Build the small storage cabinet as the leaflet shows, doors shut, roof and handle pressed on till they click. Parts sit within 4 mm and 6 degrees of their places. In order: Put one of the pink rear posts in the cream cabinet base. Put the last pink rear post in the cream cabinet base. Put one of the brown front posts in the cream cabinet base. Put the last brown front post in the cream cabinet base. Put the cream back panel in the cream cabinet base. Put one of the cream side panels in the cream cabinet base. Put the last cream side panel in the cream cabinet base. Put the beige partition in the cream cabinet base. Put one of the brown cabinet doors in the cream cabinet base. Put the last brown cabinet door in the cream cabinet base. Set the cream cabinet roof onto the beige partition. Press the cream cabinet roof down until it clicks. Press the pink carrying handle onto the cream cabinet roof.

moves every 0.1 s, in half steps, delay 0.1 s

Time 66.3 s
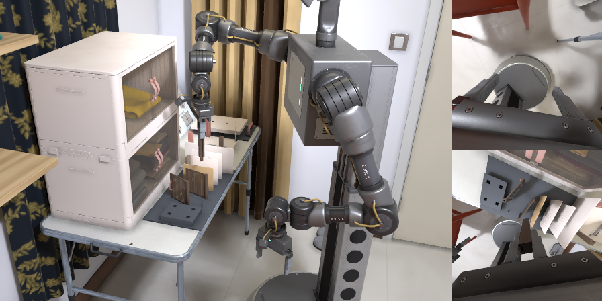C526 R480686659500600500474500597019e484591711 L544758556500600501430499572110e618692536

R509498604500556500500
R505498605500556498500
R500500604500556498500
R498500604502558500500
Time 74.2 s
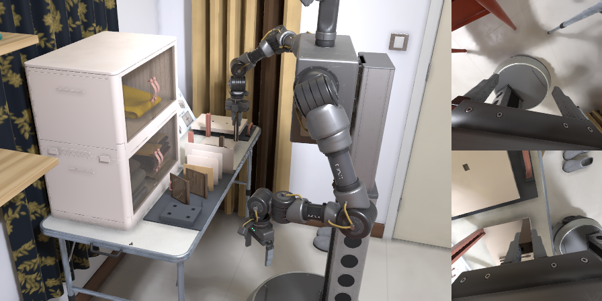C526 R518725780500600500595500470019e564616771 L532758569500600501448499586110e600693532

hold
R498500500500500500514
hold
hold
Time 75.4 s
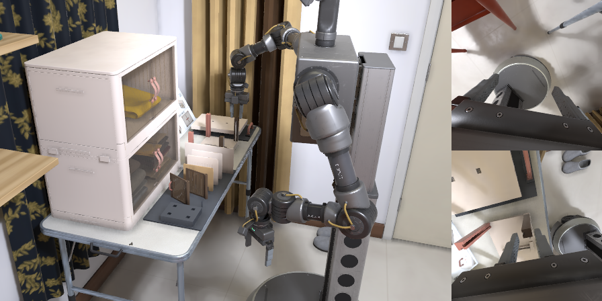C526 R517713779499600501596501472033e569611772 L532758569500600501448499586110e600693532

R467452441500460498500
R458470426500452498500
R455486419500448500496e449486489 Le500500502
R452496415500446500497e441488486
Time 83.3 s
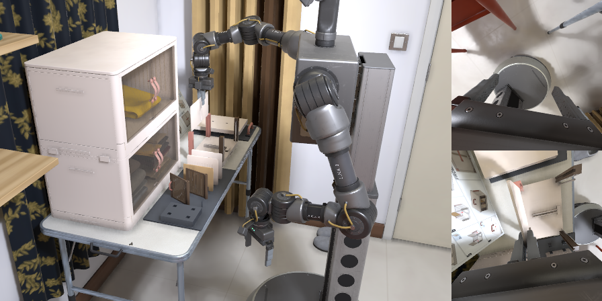C526 R475694767500600500595500470004e531603756 L532758569500600501448499586110e600693532

R500508500
R500508500
R500510500
R500510500
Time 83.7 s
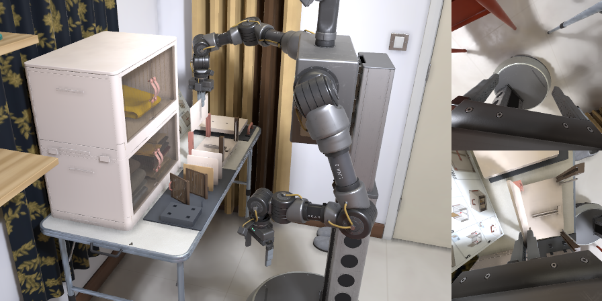C526 R475696767500600500595500470004e531604756 L532758569500600501448499586110e600693532

R500506500e498498500
Re498494502
hold
hold
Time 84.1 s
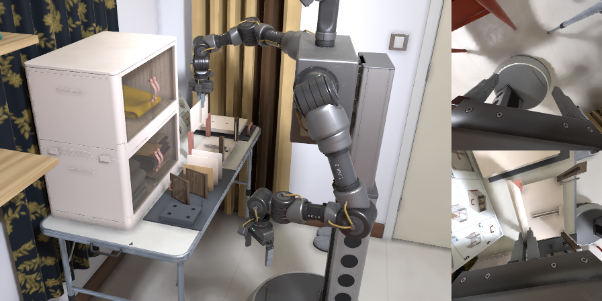C526 R475697767500600500595500470004e530604756 L532758569500600501448499586110e600693532

R502500500
R500502500
R500518500
R500534498
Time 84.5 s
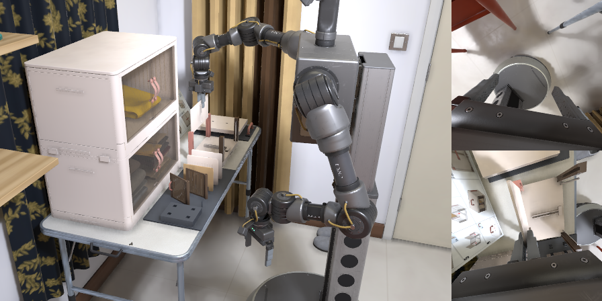C526 R475698767500600500595500470004e530604756 L532758569500600501448499586110e600692532

R500544500
R500548500
R500550500
R500550498502500502500
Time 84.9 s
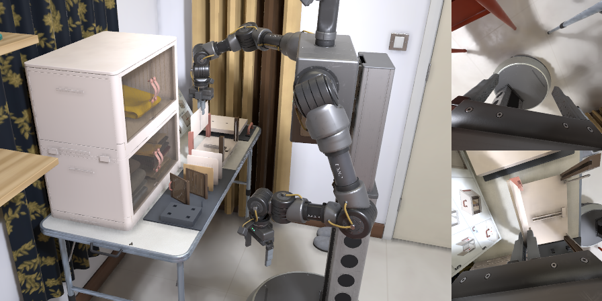C526 R475708767500600500595500470004e529610754 L532758569500600501448499586110e600692532

R500550500
R502550500
R500544500
R500538498
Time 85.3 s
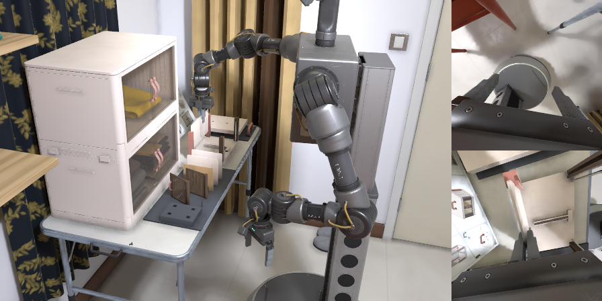C526 R475718767500600501595500469004e527617752 L532758569500600501448499586110e600692532

R500528500
R500520500
R500514500
R500514500
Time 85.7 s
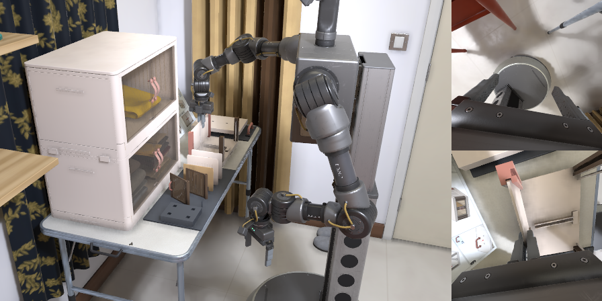C526 R475724767499600501595501470004e525622750 L532758569500600501448499586110e600692532

R500508500
hold
hold
R500500500500500500500
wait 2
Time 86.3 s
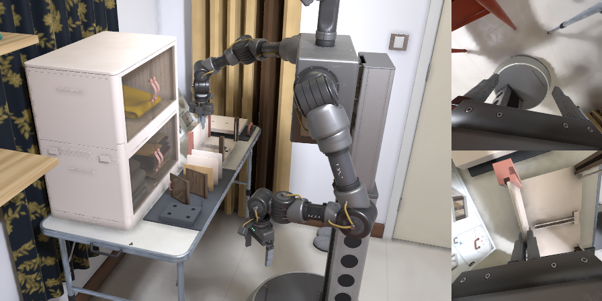C526 R475725767499600500595501469004e525623750 L532758569500600501449499586110e600692532

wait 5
R500500500500500500514
hold
hold
hold
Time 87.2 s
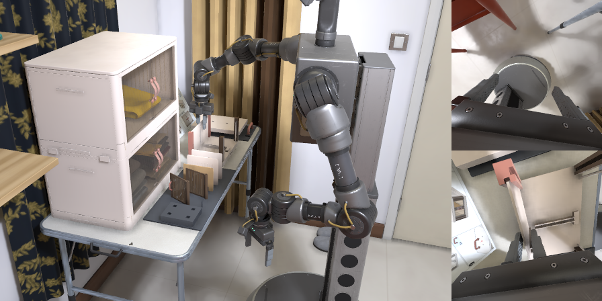C526 R475725767499600500595501469018e525623750 L532758569500600501448499586110e600692532

R500494500
R500474498
R501452496500498500500
R503436485500492498500
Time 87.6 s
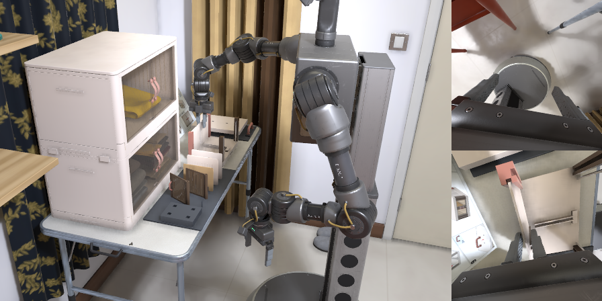C526 R474722767499600500595501470018e526621751 L532758569500600501448499586110e600692532

R503432473500484498503
R504438453500470500500
R506452434500460500504
R510470419500450500500
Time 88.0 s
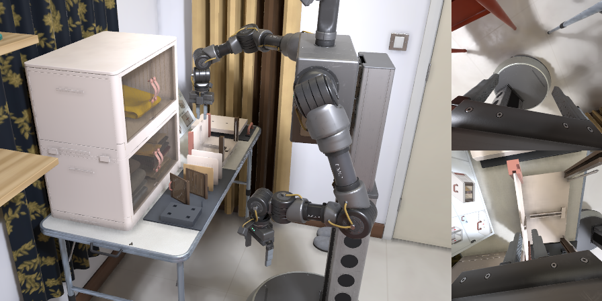C526 R476709760499600500599501485022e530612755 L532758569500600501448499586110e600692532

R510484411500444500500
R510494407500442498500e488482490
R509500405500442498503e479486485
R511500403500442498500e476490482
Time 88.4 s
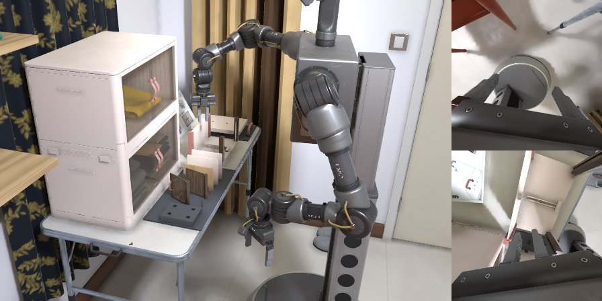C526 R478706741500600500597500525025e530607755 L532758569500600501448499586110e600692532

R511500405500442500500e474490482
R509500405500442500500
R509500403498442500500
R511502405498442498500
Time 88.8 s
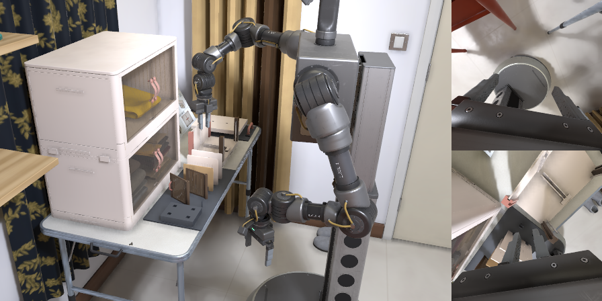C526 R480706721500600501578500563025e524604751 L532758569500600501448499586110e600692532

R510502407500444498500
R510508411500444500500
R510516419500450500500
R507526436500462500500e464512460
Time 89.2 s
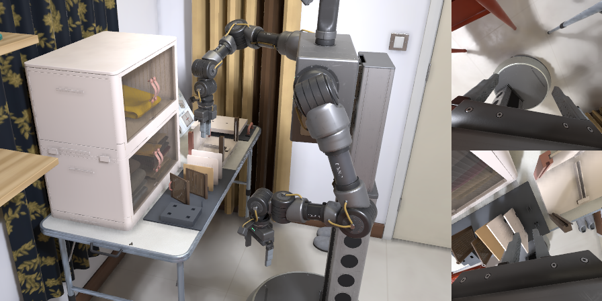C526 R483707702500600500547500588025e516605743 L532758569500600501448499586110e600692532

R506534452500472500500
R503536473498482500500
R502530487498492500500
R499522496500498500500
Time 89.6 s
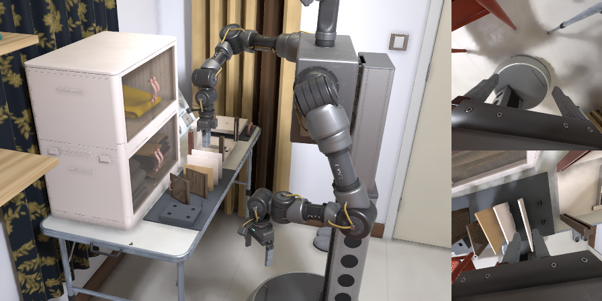C526 R484714694500600500530500596025e511609736 L532758569500600501449499586110e600692532

R500510498
R500504500
R500500500
hold
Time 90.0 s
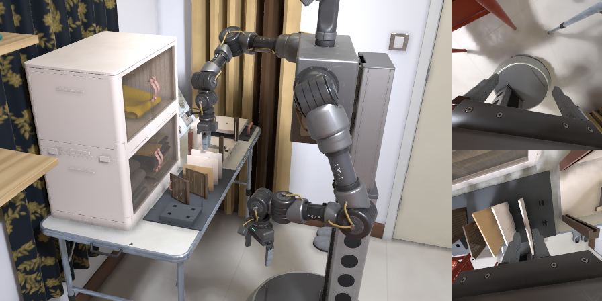C526 R484716693500600500529500596025e510611735 L532758569500600501448499586110e600692532

hold
R500510500
R500522500
R500530500
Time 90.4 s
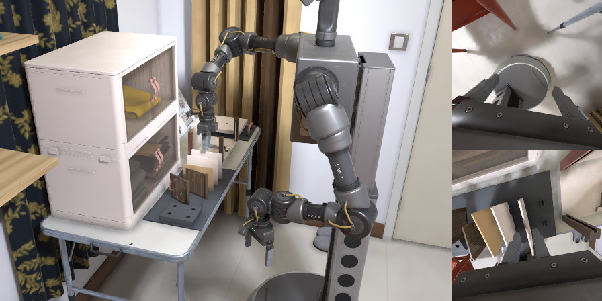C526 R484717693500600500529500596025e510611735 L532758569500600501448499586110e600692532

R500528500
R502528500
R500528500
R500528502
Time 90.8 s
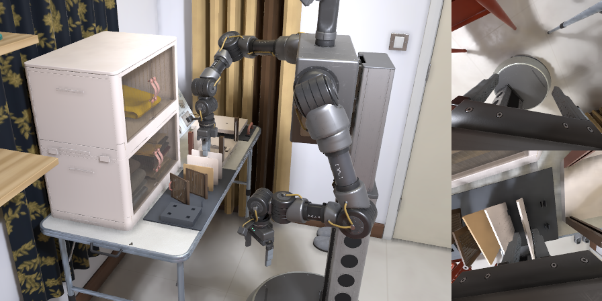C526 R484723693500600500529500596025e510616734 L532758569500600501448499586110e600692532

R500528502
R500522500498498500500
R500516500
R500508500500500500500
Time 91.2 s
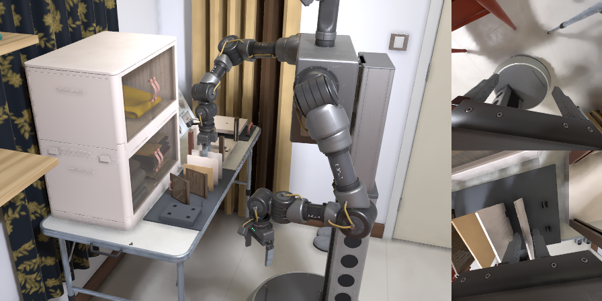C526 R483729693500600500529500596025e510620733 L532758569500600501448499586110e600692532

hold
hold
R500500500500500500475
hold
hold
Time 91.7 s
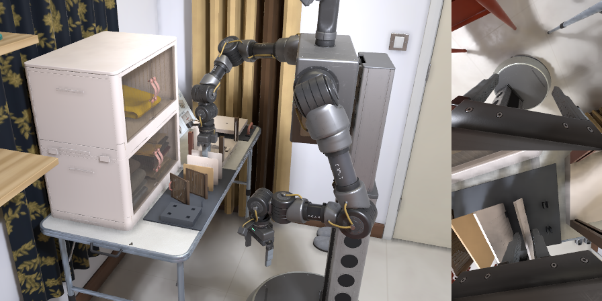C526 R484729693500600500529500596025e510621733 L532758569500600501448499586110e600692532

hold
hold
hold
R502496500
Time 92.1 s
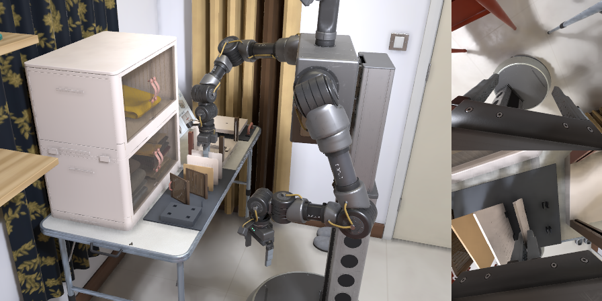C526 R484729693500600500529500596004e510621733 L532758569500600501448499586110e600692532

R502476500
R500452500e499464506
R498432502e502446512
R499418504
